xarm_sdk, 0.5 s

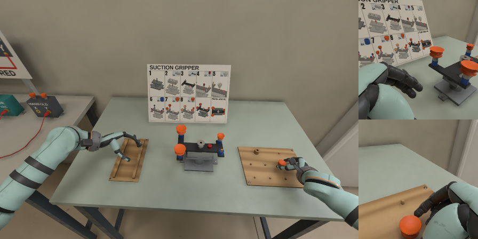R 497 -398 31, 52 38 -77, 59 -80 0, 24, tips 13 14 104, 13 65 106, 5 37 62. L 439 187 151, -26 -72 -65, -94 34 0, 55, tips 12 -6 105, 18 -73 106, 3 -73 106. Base. Camera 97 4 627, 73 4 -68, 6 -100 0
right.set_servo_cartesian([496.5, -397.7, 31.4, 180.0, -39.9, 36.5])
right.set_gripper_position(258)
right.move_thumb(12.7, 13.8, 104.1)
right.move_index(12.6, 65.1, 105.5)
right.move_middle(5.2, 36.6, 62.2)
left.set_servo_cartesian([438.7, 186.6, 151.0, 179.9, -49.7, -109.6])
left.set_gripper_position(580)
left.move_thumb(12.4, -5.7, 104.8)
left.move_index(17.7, -73.3, 105.8)
left.move_middle(3.0, -73.3, 105.6)
base.move(0.0, 0.0, 0.0)

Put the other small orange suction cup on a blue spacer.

right.set_servo_cartesian([496.8, -398.0, 31.4, 180.0, -39.9, 36.4])
right.set_gripper_position(173)
right.move_thumb(12.7, 18.8, 105.1)
right.move_index(12.6, 59.1, 105.5)
right.move_middle(5.3, 36.6, 62.5)
left.set_servo_cartesian([438.7, 186.3, 151.3, 180.0, -49.8, -109.6])
left.move_thumb(12.5, -5.4, 104.8)
left.move_index(17.7, -73.4, 105.8)
left.move_middle(3.0, -73.5, 105.6)
base.move(-0.1, 0.0, 0.0)
